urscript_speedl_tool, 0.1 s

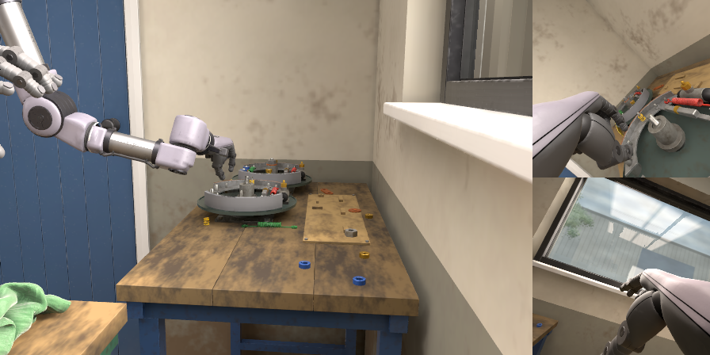R -280 36 556, 72 67 19, 69 -68 -24, 96, tips 15 -12 123, 26 105 124, 5 106 125, -16 106 122, -40 102 103. L -110 229 1293, 8 87 49, -39 48 -79, 12, tips 15 -28 124, 22 -65 126, 5 -44 74, -11 -40 66, -27 -38 59. Base. Camera 346, 0 19 98, 100 0 0

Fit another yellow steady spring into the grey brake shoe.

speedl(in_tool([0.000, 0.000, 0.000, 0.00, 0.00, 0.00]), a=5) # right
rq_move(0) # right
set_thumb([0.000, 0.000, 0.000]) # right
set_index([0.000, 0.000, 0.000]) # right
set_middle([0.000, 0.000, 0.000]) # right
set_ring([0.000, 0.000, 0.000]) # right
set_little([0.000, 0.000, 0.000]) # right
speedl(in_tool([-0.067, 0.155, -0.052, -0.39, 0.32, -1.09]), a=5) # left
rq_move(225) # left
set_thumb([0.000, 0.000, 0.000]) # left
set_index([0.000, 0.000, 0.000]) # left
set_middle([0.000, 0.000, 0.000]) # left
set_ring([0.000, 0.000, 0.000]) # left
set_little([0.000, 0.000, 0.000]) # left
set_base([0.000, 0.000, 0.00])
